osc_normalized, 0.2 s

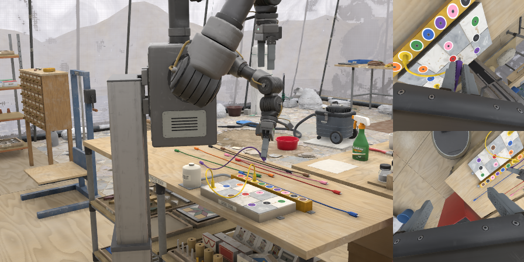R 316 28 554, 0 0 -100, 0 100 0, 110. L 391 338 180, -24 -41 -88, -30 -83 47, 13. Base. Camera -41 -1379 659, 10 97 -21, 99 -10 -2

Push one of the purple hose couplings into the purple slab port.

[0.000, 0.000, 0.000, 0.000, 0.000, 0.000, -1.00, -0.089, -0.171, 0.000, 0.152, 0.231, 0.136, 1.00, 0.000, 0.000, 0.000]
